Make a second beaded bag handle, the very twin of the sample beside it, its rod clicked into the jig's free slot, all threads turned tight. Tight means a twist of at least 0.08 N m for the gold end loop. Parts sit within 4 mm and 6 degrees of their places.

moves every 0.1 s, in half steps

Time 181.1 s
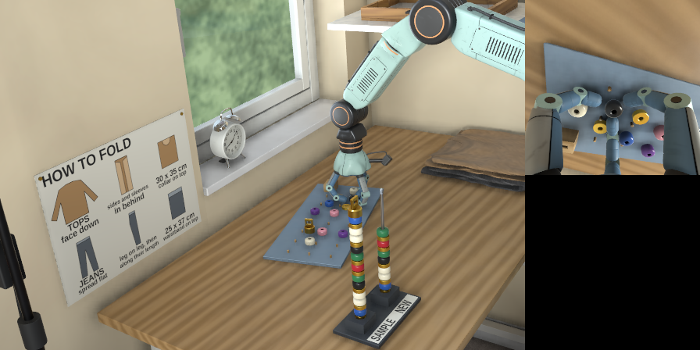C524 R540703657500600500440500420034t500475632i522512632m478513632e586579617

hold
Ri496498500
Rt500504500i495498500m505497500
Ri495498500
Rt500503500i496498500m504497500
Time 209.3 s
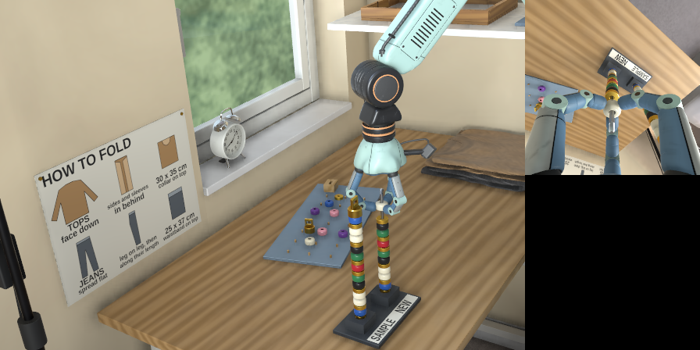C524 R541653542500600500445500417019t500482632i515508632m485508632e604533560

R500516500
hold
hold
hold
R501496502t500501500i498499499m503499499
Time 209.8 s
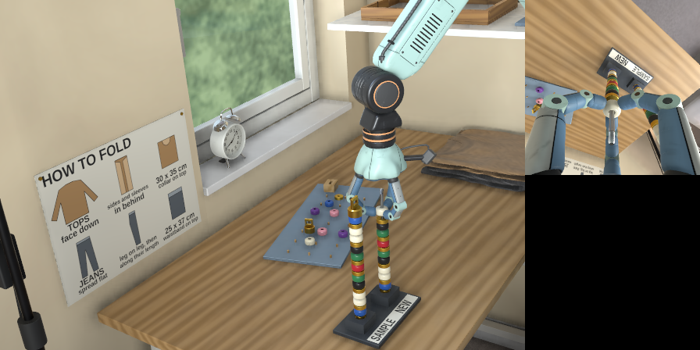C524 R541655542500600500445500417019t500482632i515508632m485508632e603533559

R501492502t500500499i499500500m501500500
R500482500t500498500i502501500m498501500
R500468500t500496500i504502500m496502500
R500448500t500493501i506504500m494503500
R500432503t500495500m495503500
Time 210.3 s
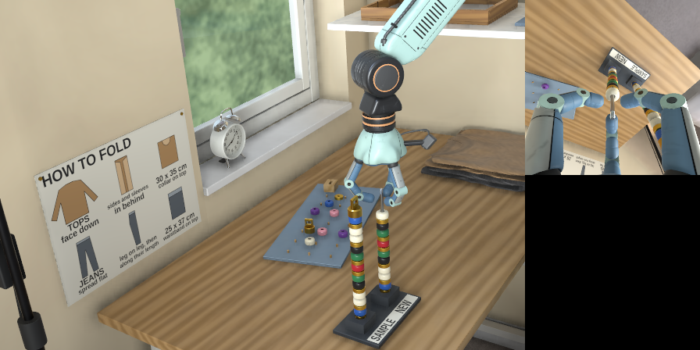C524 R541645542500600500445500417029t500476633i519511632m480510632e607531560

R495414509500508500500t500497500
R486408524500516500500m499502500
R470436552502520499500
R457476577500520497500
R451518587499520498500
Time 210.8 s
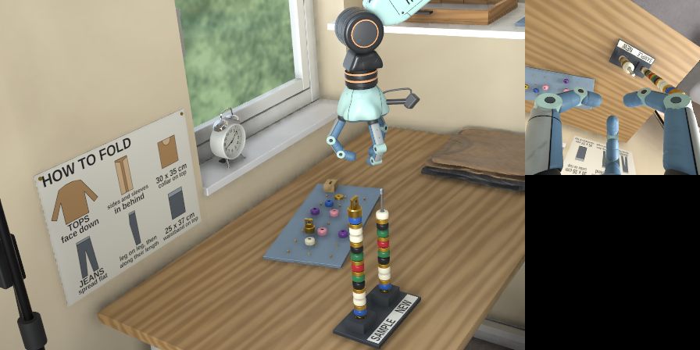C524 R534630556500600499433500426034t500475632i521513632m478513632e612528564

R451546587500520500500
R456562580503520500500
R457570575503520500500
R457576572501522502500
R460580572501522502500
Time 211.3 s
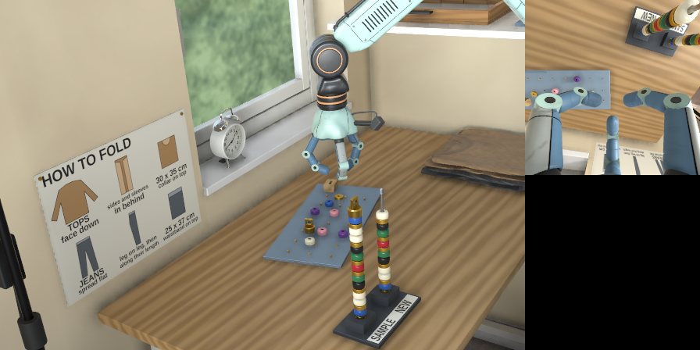C524 R522648577501600499419500441034t500475632i521513632m478513632e597538571

R462582568501520502500
R462584565501520502500
R464588564501520502500
R465588563501520502500
R466590560501520502500
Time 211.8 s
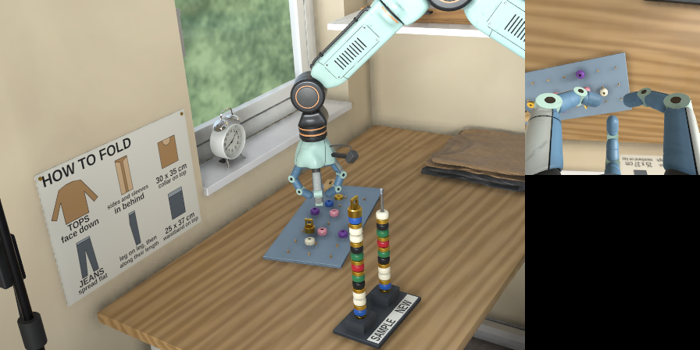C524 R513671595501600499410501457034t500475632i521513632m478513632e582554580

R468590556501520502500
R473582547501518502500
R478572537501514502500
R486558524
R491542515
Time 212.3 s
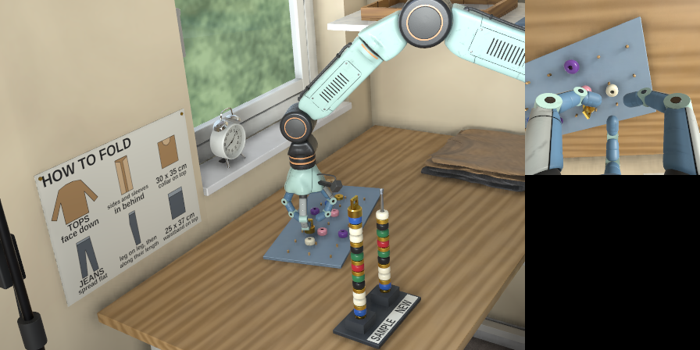C524 R507690605501600499405501468034t500475632i521513632m478513632e573572587

R497522505
R498508501501500502500
hold
hold
hold
hold
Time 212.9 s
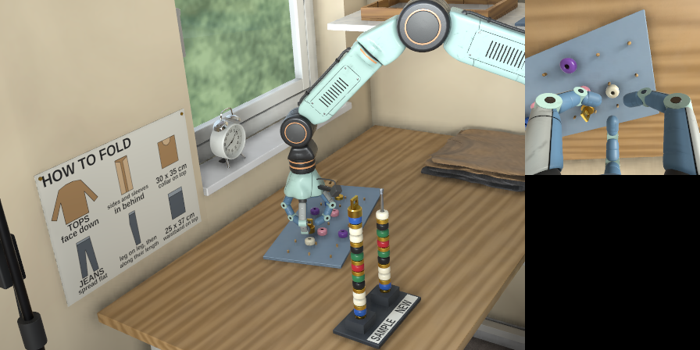C524 R507692606500600500405500468034t500475632i521513632m478513632e572574588

R502518499
R502538499
R500544497
R499538498
R500528500
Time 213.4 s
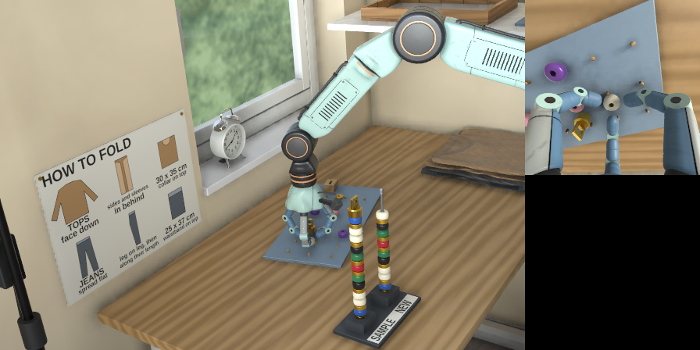C524 R507701605500600500405500468034t500475632i521513632m478513632e570580588

R501522502
R500514500
R500508500
R500504500
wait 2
Rt500506500i496498500m504498500
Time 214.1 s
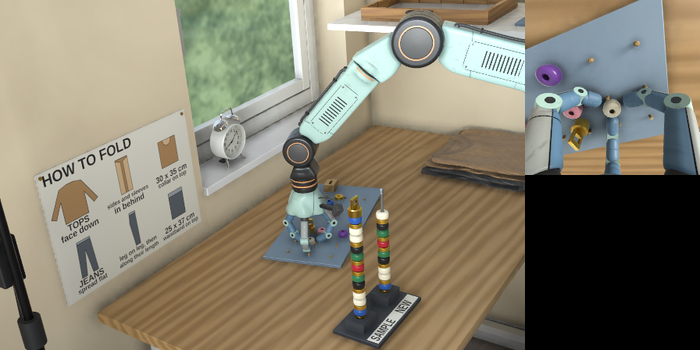C524 R507703606500600500405500468034t500475632i522513632m478512632e569582588

hold
hold
Rt500503500i496498500m504498500
Ri496498501m504498501
Rt500503501i496498501
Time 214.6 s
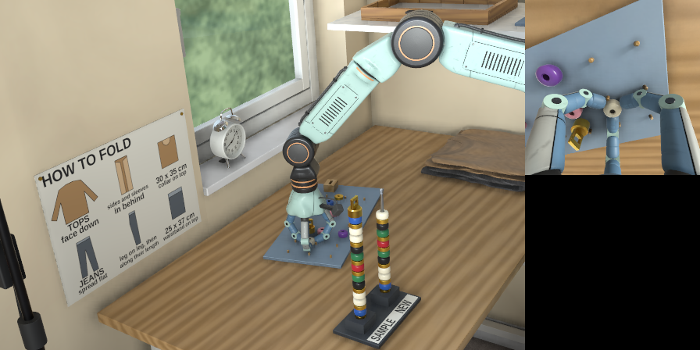C524 R507703606500600500405500468023t500481632i517510632m483510632e569582588

Rt500503500i496497500m504497500
Rt500499500i499499500m501499500
Rt500501498i497498497m503498497
Rt500503497i495497496m506497496
R502500499m505497497
R500492500m505497498
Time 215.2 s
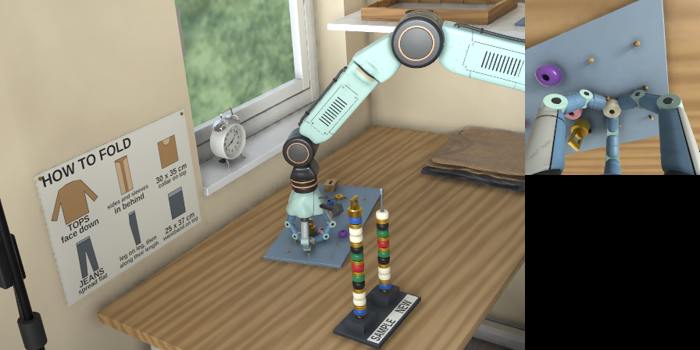C524 R507703606500600500405500468019t500482632i515509632m485509632e569582588

R500476500
R502458496
R504438489500498500500
R512422480500492500500
R516412472500486500500
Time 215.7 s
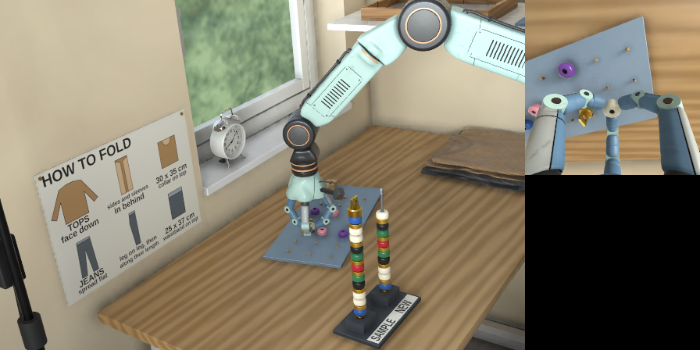C524 R508690603500600500406500465019t500482632i515509632m485509632e573572586

R522408463500480500500
R525412457499478498500
R527414453499480498500
R529418449499480498500
R531420442500478497500
